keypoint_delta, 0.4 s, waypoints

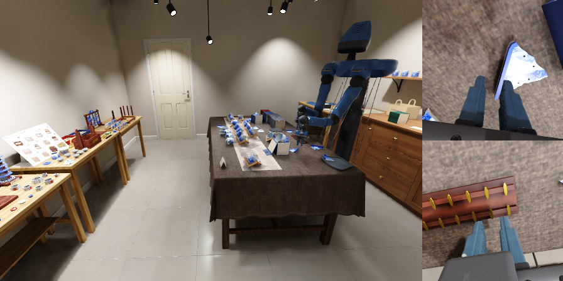R 919 632 1873, 0 100 0, -2 0 100, 22. L 770 649 1504, 1 100 0, -80 0 60, 22. Base. Camera 1504, -1 37 93, 100 3 0

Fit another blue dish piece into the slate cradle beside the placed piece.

R500500500 L491499515499500501498501499 B500500500
